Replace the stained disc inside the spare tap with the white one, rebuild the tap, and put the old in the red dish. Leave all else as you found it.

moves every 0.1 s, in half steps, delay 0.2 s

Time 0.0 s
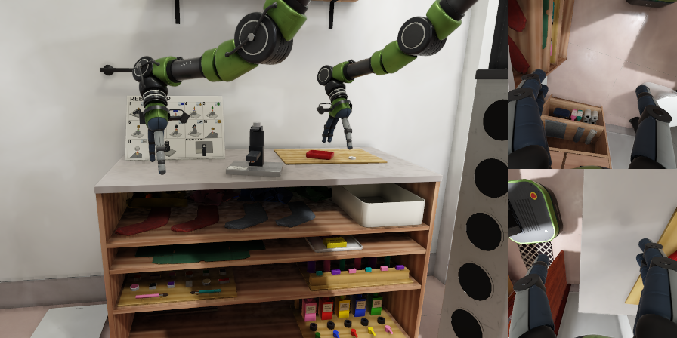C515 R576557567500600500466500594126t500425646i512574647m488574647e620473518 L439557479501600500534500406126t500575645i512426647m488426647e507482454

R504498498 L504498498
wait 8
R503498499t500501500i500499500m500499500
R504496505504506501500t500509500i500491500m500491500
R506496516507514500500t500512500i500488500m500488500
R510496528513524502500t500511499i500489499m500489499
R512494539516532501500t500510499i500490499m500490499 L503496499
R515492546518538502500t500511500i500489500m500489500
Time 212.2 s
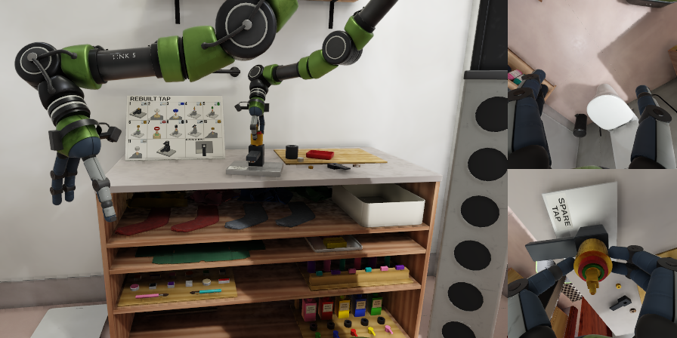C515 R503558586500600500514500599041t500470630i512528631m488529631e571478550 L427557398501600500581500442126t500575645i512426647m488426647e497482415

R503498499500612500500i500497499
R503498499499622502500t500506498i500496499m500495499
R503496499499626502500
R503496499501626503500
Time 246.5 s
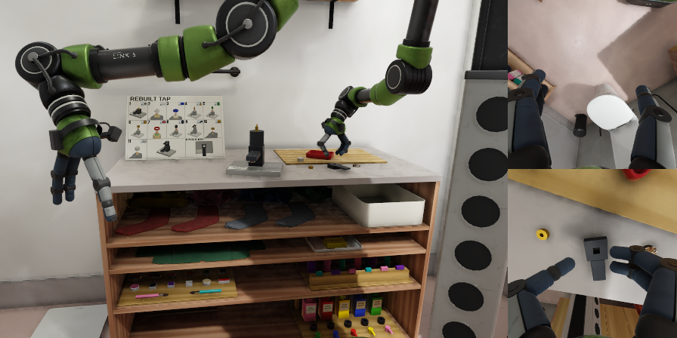C515 R581579599499600500588501548045t500468630i512530631m488531631e616501526 L428557398500600500581500442126t500575645i512426647m488426647e497482415

R503502499
hold
hold
hold
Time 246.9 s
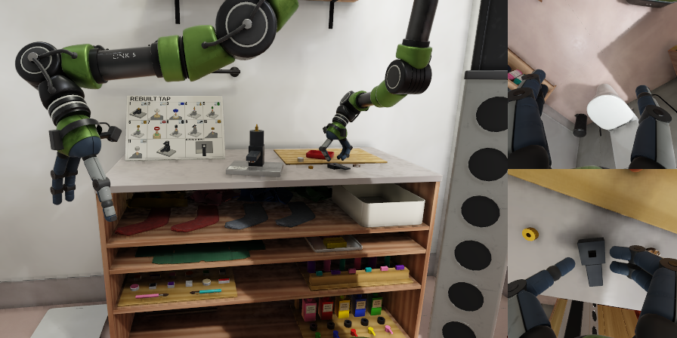C515 R582582599500600500587500549045t500468630i512530631m488531631e616501527 L428557398500600500581500442126t500575645i512426647m488426647e497482415

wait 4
R500500500
hold
hold
hold
R503508499
R503516499
R503526499
R501530498
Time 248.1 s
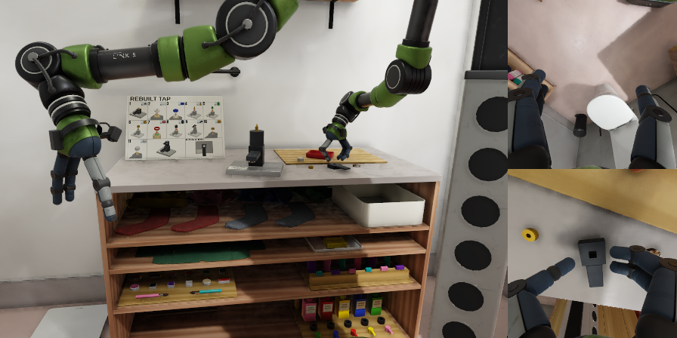C515 R582583599500600500587500549045t500468630i512530631m488531631e616501527 L428557398500600500581500442126t500575645i512426647m488426647e497482415

R501528498
R501522498t500504500i500496500m500496500
R501514498t500505500i500495500m500495500
R503508499t500505500i500495500m500495500
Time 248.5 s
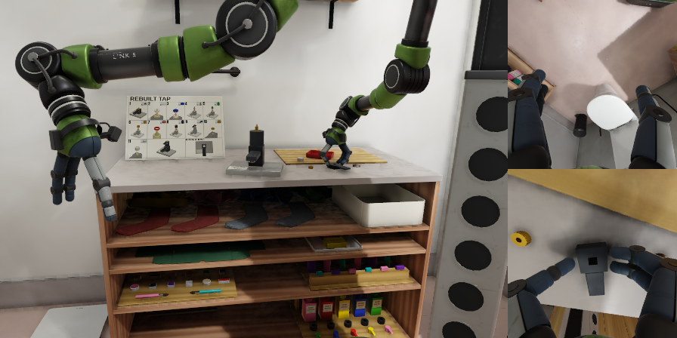C515 R581587599500600500587500549044t500469630i512530631m488530631e615500529 L428557398500600500581500442126t500575645i512426647m488426647e497482415

Rt500501500i500499500m500499500
Rt500503498i500498499m500498499
Rt500507496i500496498m500496498
Rt500509496i500494498m500494498
R500490500
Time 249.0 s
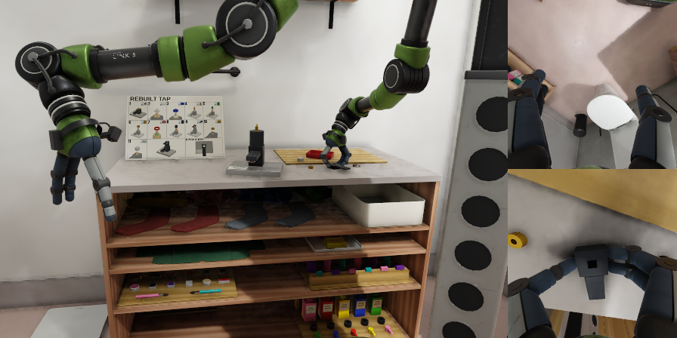C515 R582588599500600500587500549037t500473629i512526630m488527630e615500529 L428557398500600500581500442126t500575645i512426647m488426647e497482415

R500482500i500493498m500494498
R501472498m500493498
R503470499
R503476499
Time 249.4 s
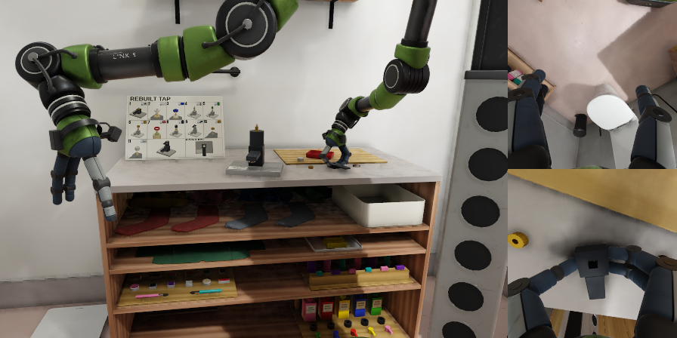C515 R581586599500600500587500549035t500474628i512526630m488526630e615500528 L428557398500600500581500442126t500575645i512426647m488426647e497482415

hold
hold
hold
R500486500
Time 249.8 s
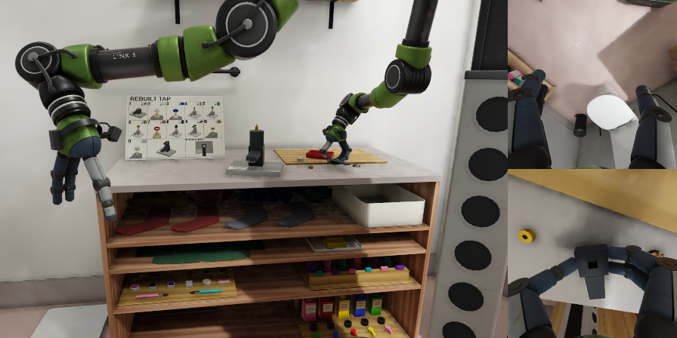C515 R582583599500600500587500549035t500474628i512526630m488526630e616501527 L428557398500600500581500442126t500575645i512426647m488426647e497482415

R496470499
R479448496500506500500
R455432492500512500500
R425424487498520499500
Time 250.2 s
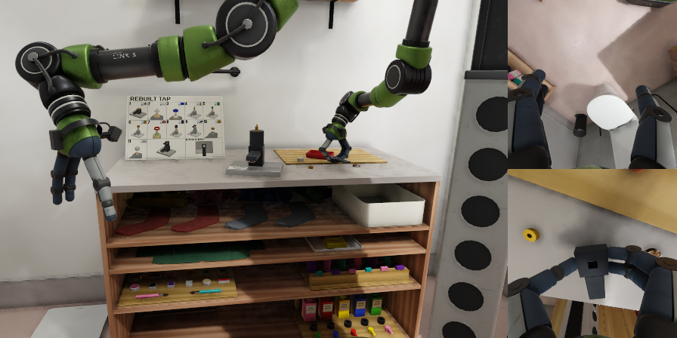C515 R580580599500600500588500548035t500474628i512526630m488526630e616501526 L428557398500600500581500442126t500575645i512426647m488426647e497482415

R401424483497524501500
R386428480497528501500
R379432480499530502500
R379434480500532500500
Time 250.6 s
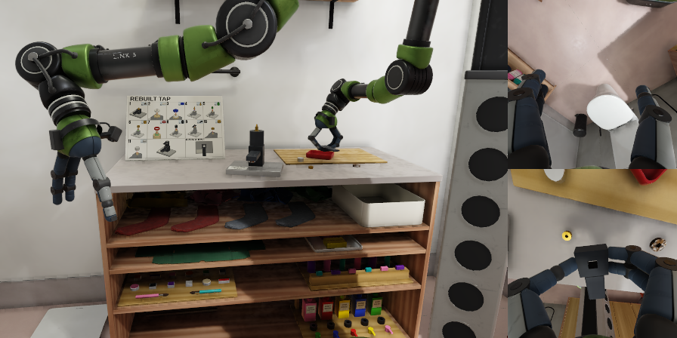C515 R566567596501600499593500536035t500474628i512526630m488526630e614501524 L428557398500600500581500442126t500575645i512426647m488426647e497482415

R376436481500532500500
R377436479497532501500
R377436479497532501500
R377436479497532501500
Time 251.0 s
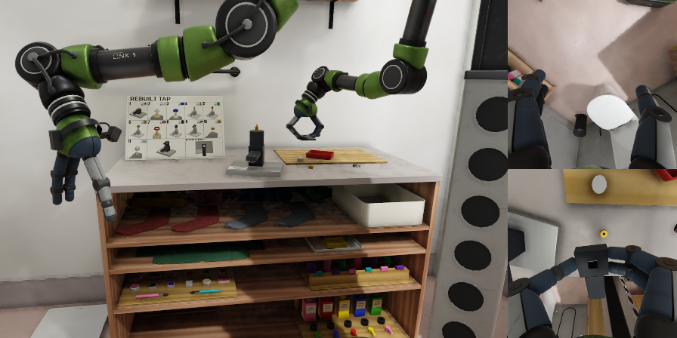C515 R545557593502600499598499519035t500474628i512526630m488526630e610501525 L428557398500600500581500442126t500575645i512426647m488426647e497482415

R377438479500530500500
R376438481500530500500
R379438480500530500500
R388446481499530502500
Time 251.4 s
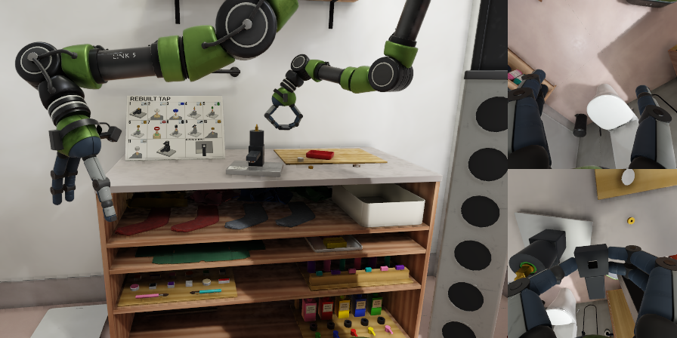C515 R524547590502600498600498501035t500474628i512526630m488526630e601498529 L428557398500600500581500442126t500575645i512426647m488426647e497482415

R403460484499526502500
R428486489500518500500
R455512492500512500500
R481526497
